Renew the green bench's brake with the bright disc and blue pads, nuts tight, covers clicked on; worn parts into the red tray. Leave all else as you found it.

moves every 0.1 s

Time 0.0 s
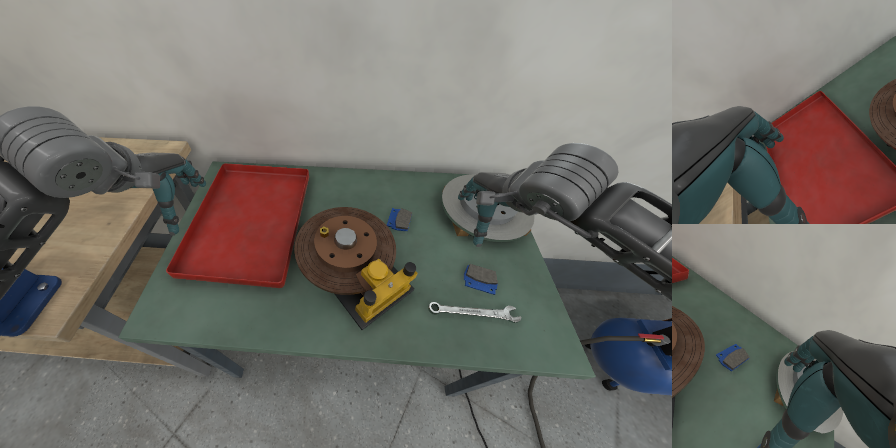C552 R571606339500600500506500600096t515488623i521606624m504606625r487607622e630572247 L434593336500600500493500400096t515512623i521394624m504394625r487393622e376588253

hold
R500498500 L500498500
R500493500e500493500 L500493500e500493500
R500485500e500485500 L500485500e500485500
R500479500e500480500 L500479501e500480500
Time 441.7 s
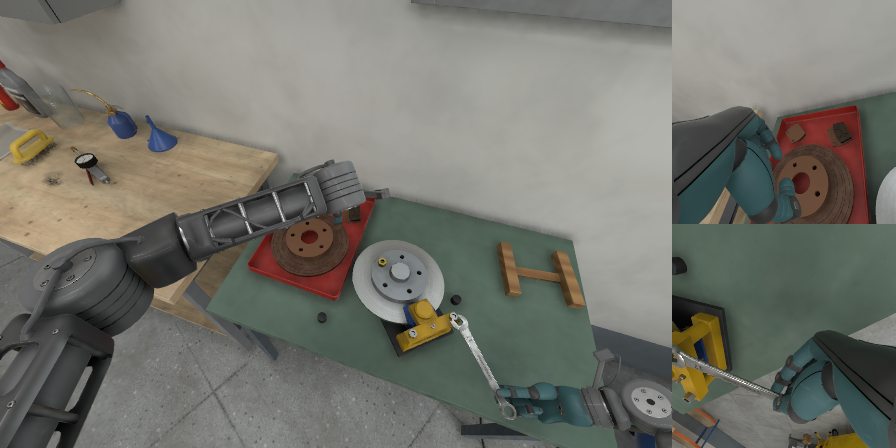C552 R590664269400502507502600501000t515540624i524553625m505553624r490543556e626616176 L503625358500600504523504403015t517474607i517432608m506457574r490459566e428578287

R505500504500497500500
R504500504500497500500
R504500504500497500500
R503499504501497500500
R501500505501498500500
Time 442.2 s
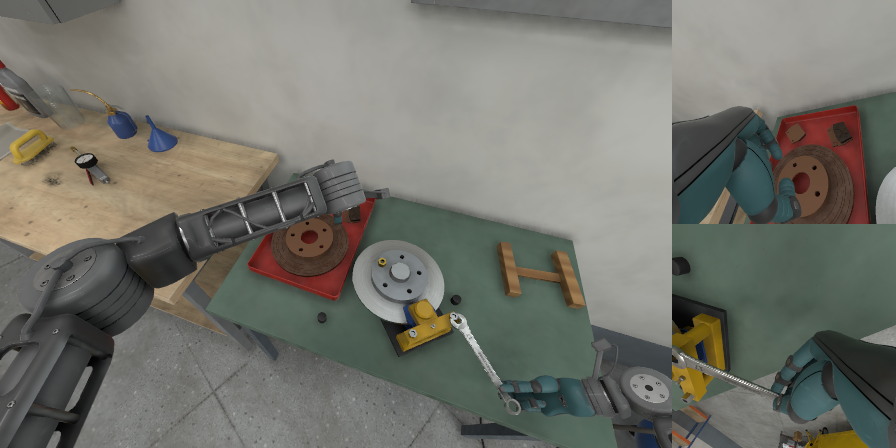C552 R592664271400502502502600502000t515540624i524553625m505553624r490543556e628616181 L503625358500600504523504403015t517474607i517432608m506457574r490459566e428578286

R499500505
R497500504
R496500504
R496500505m499483490
hold
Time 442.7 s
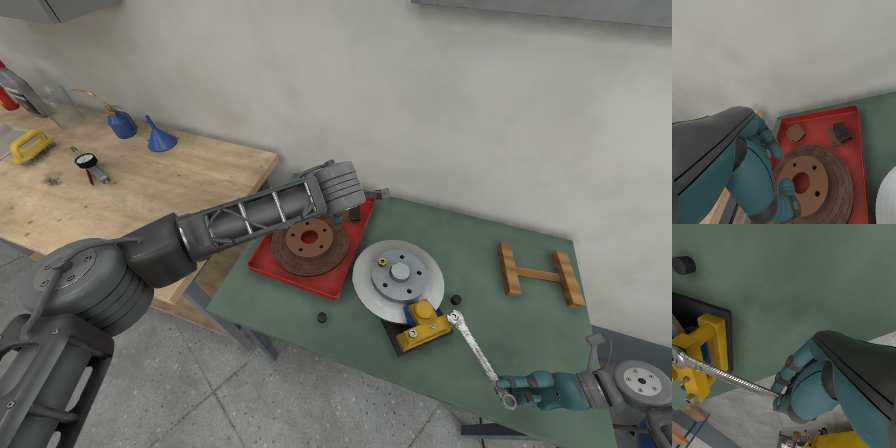C552 R591664273400502501502600502000t515540624i524553625m506553624r490543556e628617183 L503625358500600504523504403015t517474607i517432608m506457574r490459566e428578287

R499500501
hold
hold
R499501500500501496500
R497503499499503492500
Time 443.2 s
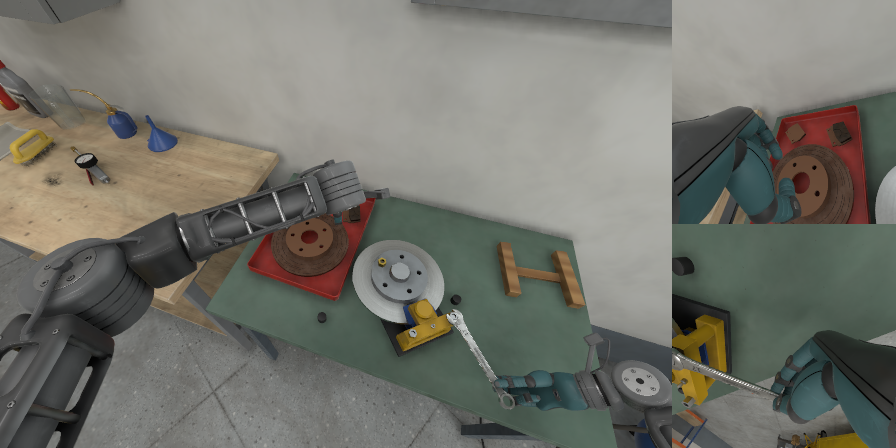C552 R590665273400506502506600501000t515540624i524553625m508554624r490543556e628617183 L503625358500600504523504403015t517474607i517432608m506457574r490459566e428578287

R486503495499511493500
R474502491500519497500t506541475i493475486m497482489
R466501490501522500500
R462502492500521501500
R465502495500518502500
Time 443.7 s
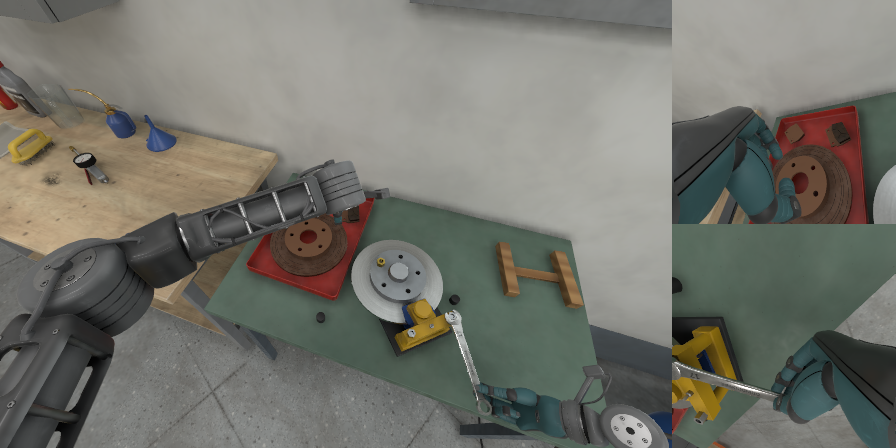C552 R579666270407511535511599497000t515540623i524553625m506554624r490543556e621616166 L504625358500600504523504403015t517474607i517432608m506457574r490459566e428578287

R473501498500513501500
R481501500500506501500
R486501501500502501500
hold
R489501501t508543471i494477488m498480487
R490501501
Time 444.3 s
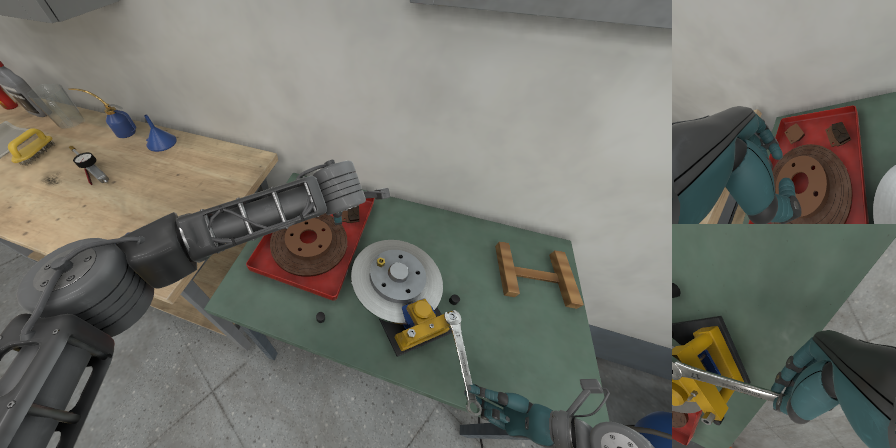C552 R576665270410510543510599497000t515540623i524553625m506554624r490543556e617617160 L504625358500600504523504403015t517474607i517432608m506457574r490459566e428578287

R494501501500498501500
R499501502500497500500
R503500502500496500500
R506499502500496500500
R505499502
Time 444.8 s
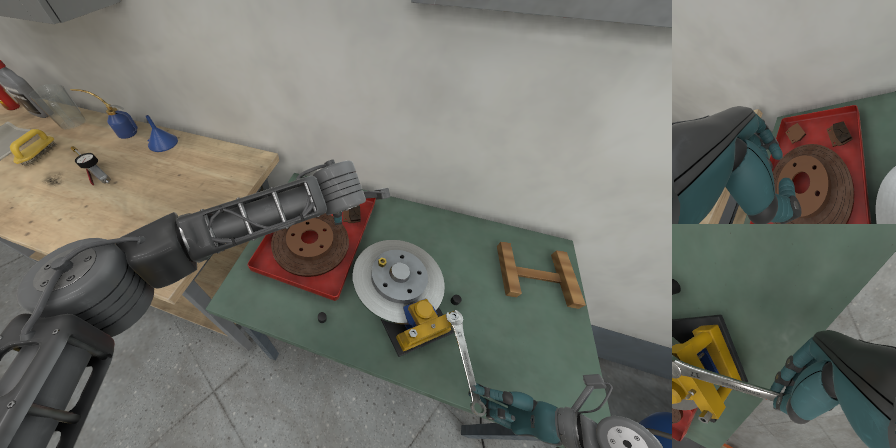C552 R578665270408510538510599497000t515541623i524554625m506555624r490543556e619617163 L503625358500600504523504403015t517474607i517432608m506457574r490459566e428578287

hold
hold
R500500501t507541472i493476486
hold
R501500499
R501500497
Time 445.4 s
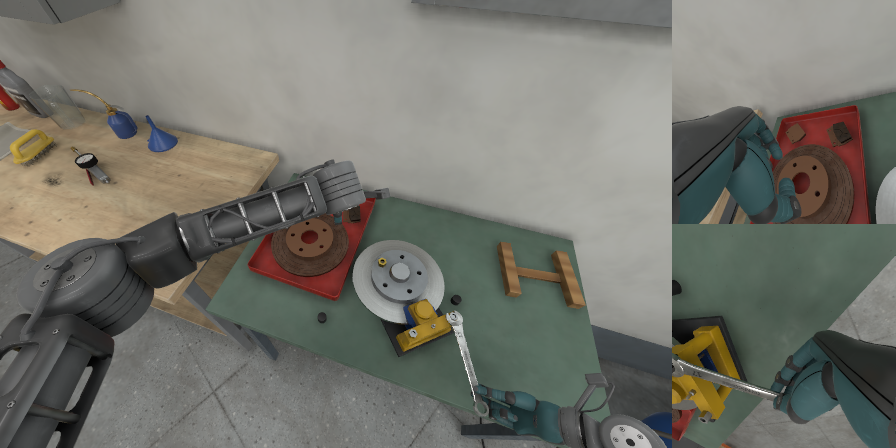C552 R579665270408510538510599497000t515541623i524554625m506555624r490543556e619616163 L503625358500600504523504403015t517474607i517432608m506457574r490459566e428578286

R501500495
R501500495
R502500496
R502500496
hold
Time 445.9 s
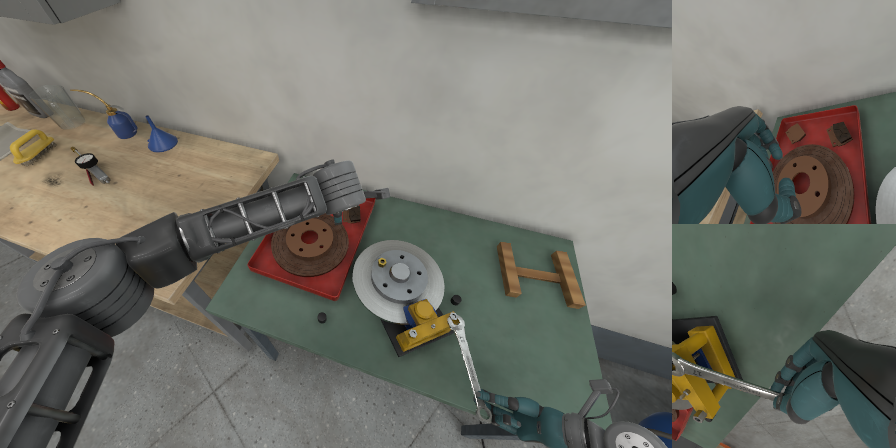C552 R580665267408510538510599497000t515541623i524554625m506555624r490543556e619616160 L503625358500600504523504403015t517474607i517432608m506457574r490459566e428578286

hold
hold
R501497496503500505500
R502495491505500509500
R503491488504500507500
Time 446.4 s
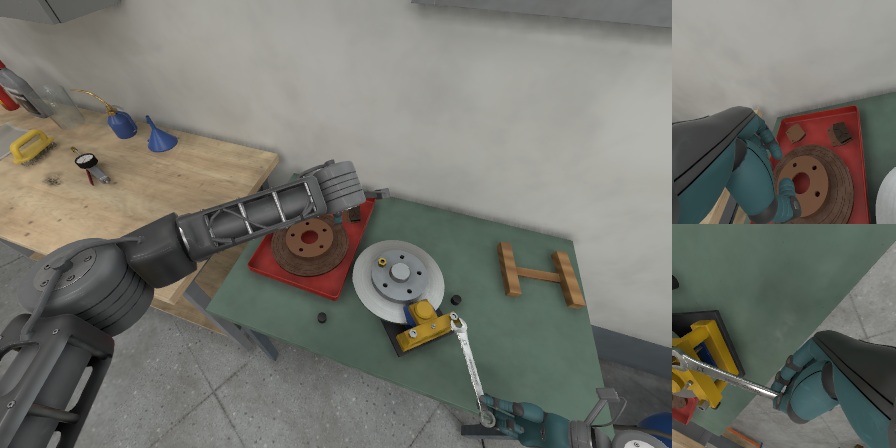C552 R580664265407501538502600501000t516541623i525555625m506554624r490543556e616616158 L503625358500600504522504403015t517474607i517432608m506457574r490459566e428578286

R503487489t506541473i493474486
R502491494
R501497498
hold
hold
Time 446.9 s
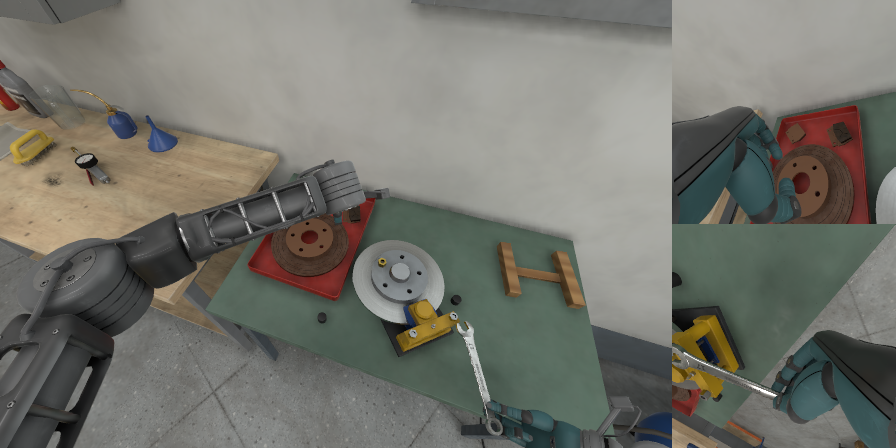C552 R581660262407500538501600502000t515541623i524555625m506554624r490543556e615615155 L503625358500600504523504403015t517474607i517432608m506457574r490459566e428578286

R500490500
R500482500
R500487500
R500495500
hold
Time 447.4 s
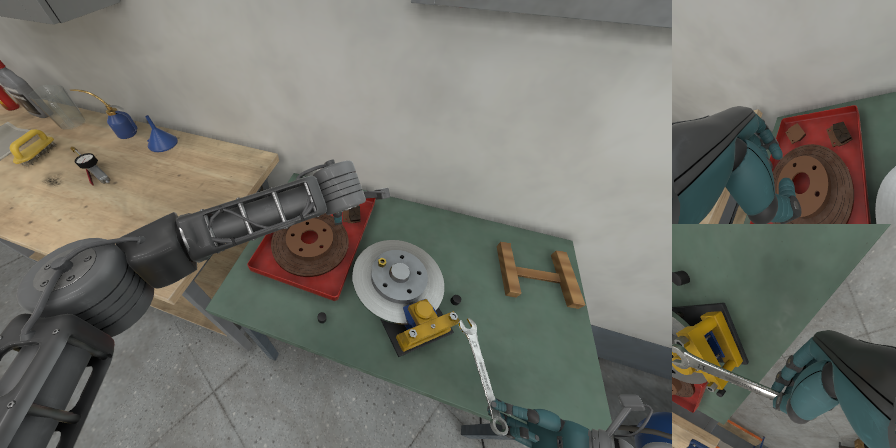C552 R581655262407500538501600502000t516541623i524555625m506554624r490543556e615613154 L503625358500600504523504403015t517474607i517432608m506457574r490459566e428578286

hold
B501501500
B502506500
B504515500
B507525500
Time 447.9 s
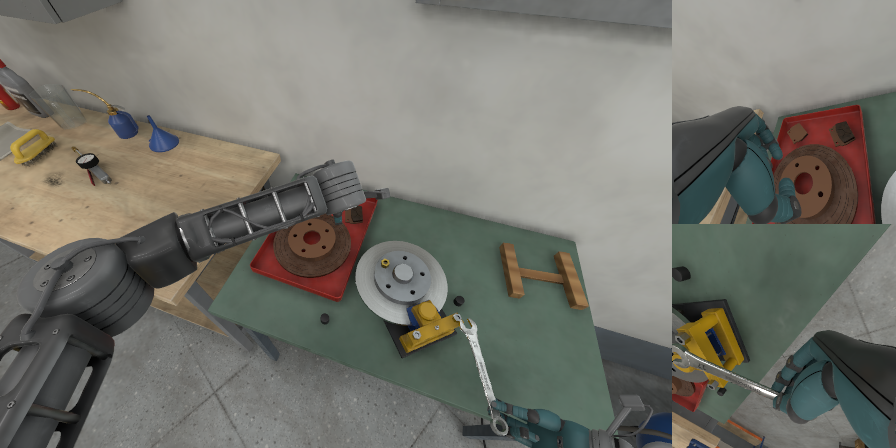C552 R581655262407501538501600502000t516541623i524555625m506554624r490543556e616613154 L504625358500600504523504403015t517474607i517432608m506457574r490459566e429578286

B509535501
B512544501
B514551501
B515557501
B517561502
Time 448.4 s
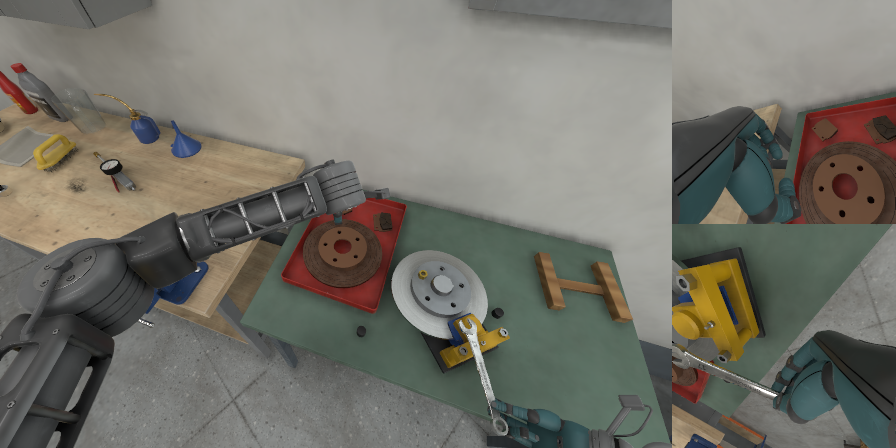C552 R581655262407500538501600502000t516541623i524555625m506554624r490543556e618613153 L503625358500600504523504403015t517474607i517432608m506457574r490459566e432578285

B518564502
B518565502
B518563501
R500500500 B517560501
Rt505540474i494473485 B515556501
